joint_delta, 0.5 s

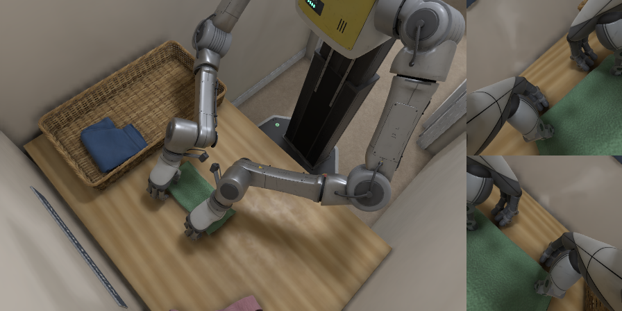R joints 36 9 -53 70 11 -59 45, 672 11 21, -6 -2 -100, 96 27 -6, 39, tips 14 23 134, 24 78 135, 6 78 135, -12 78 131. L joints 33 32 -60 87 14 -61 65, 651 166 22, -6 0 -100, -100 1 6, 39, tips 14 -23 134, 25 -78 135, 7 -78 136, -11 -79 131. Torso joints 873. Base. Camera 809 440 1089, -31 -34 -89, -80 60 6

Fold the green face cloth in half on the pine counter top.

R499497499489498509500500t500500500i500500500m500500500r500500500 L498496499489497508500500t500500500i500500501m500501500r500501500 B500500500
